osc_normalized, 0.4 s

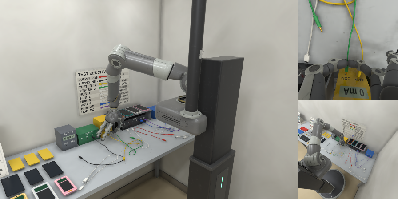R 627 114 40, 7 0 -100, -8 100 0, 0, tips 0 -14 157, 30 114 166, 0 7 160, -30 113 166. Base. Camera -559 854 721, 71 -64 -30, -67 -74 1

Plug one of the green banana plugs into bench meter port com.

[0.050, 0.000, -0.028, 0.000, 0.000, 0.000, 1.00, 0.000, 0.000, 0.000, 0.000, 0.000, 0.000, 0.000, 0.000, 0.000, 0.000, 0.000, 0.000, 0.000, 0.000, 0.000]
